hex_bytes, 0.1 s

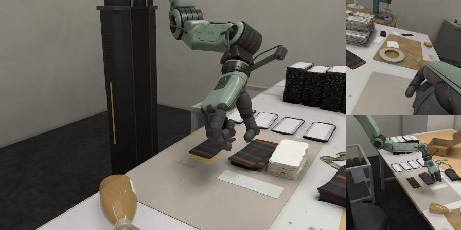R 140 290 617, 24 93 -28, -77 0 -64, 30, tips 22 22 130, 22 91 131, 8 53 89, -13 49 80. Camera 380, 0 33 94, 100 0 0

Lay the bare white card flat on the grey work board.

82D7D78B580880A7BBBE0800800800800800800800800800800800800
